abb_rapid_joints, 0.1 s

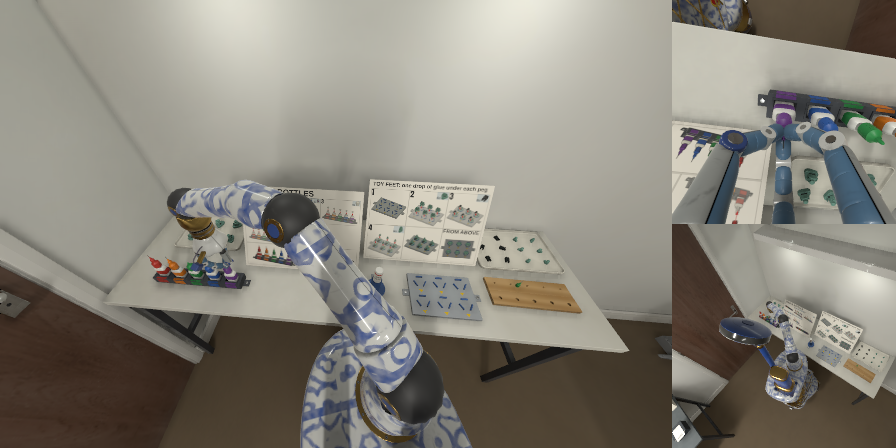R joints -30 50 26 64 -19 70 3, 480 407 900, -2 1 -100, 62 78 -1, 2, tips 0 -8 146, 7 4 145, -9 4 145. Torso joints 483. Base. Camera 18 135 1508, 67 -14 -73, -20 -98 0
MoveAbsJ [-30.3,50.4,25.6,64.4,-19.5,69.9,3.1], vmax, fine, tool0;
g_MoveTo 1.7;
Set_thumb [0.0,-8.5,145.6];
Set_index [7.0,4.0,145.0];
Set_middle [-9.0,4.4,145.1];
Set_torso [483.3];
Set_base [0.0,0.0,0.0];

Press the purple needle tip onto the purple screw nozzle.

MoveAbsJ [-30.3,50.0,25.7,63.7,-19.2,71.0,2.9], vmax, fine, tool0;
g_MoveTo 0.0;
Set_thumb [-0.5,-5.2,143.8];
Set_index [1.9,1.0,142.3];
Set_middle [-3.9,2.6,142.9];
Set_base [0.0,-0.2,0.0];
